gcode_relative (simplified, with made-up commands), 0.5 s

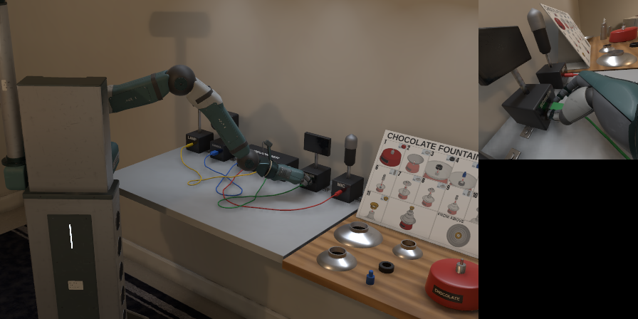R 187 -743 41, 62 -54 -56, -65 -76 1, 10, tips 14 29 124, 15 64 126, 7 45 63. Base. Camera -1898 -508 946, 93 0 -37, 0 -100 1

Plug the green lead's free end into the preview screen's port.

G91 G1 X0.0 Y0.0 Z0.0 A0.0 B0.0 C0.0 S18.0
M100 (thumb) 1.4 -4.2 0.1
M100 (index) 0.2 5.4 -0.8
M100 (middle) -1.0 -1.0 9.6
